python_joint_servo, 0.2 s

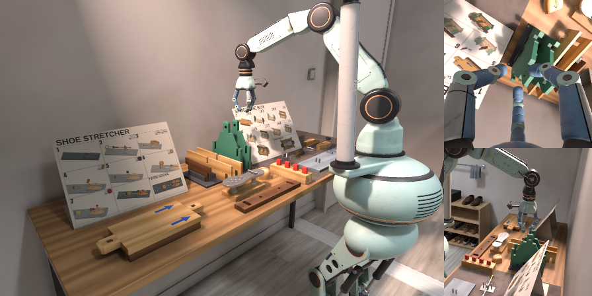R joints -32 26 83 -3 66 -74, 462 281 286, -1 0 -100, -29 96 0, 37, tips 0 -27 147, 23 13 147, -23 13 146. Torso joints 299. Base. Camera -710 899 510, 88 -37 -30, -39 -92 -1
arm.servo_j([-0.551, 0.461, 1.443, -0.058, 1.161, -1.292])
arm.gripper.move(0.037)
arm.move_thumb(0.000, -0.027, 0.147)
arm.move_index(0.023, 0.013, 0.147)
arm.move_middle(-0.023, 0.013, 0.146)
torso.move(0.299)
base.move(0.000, 0.000, 0.000)

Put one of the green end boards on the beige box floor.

arm.servo_j([-0.597, 0.554, 1.357, -0.062, 1.146, -1.270])
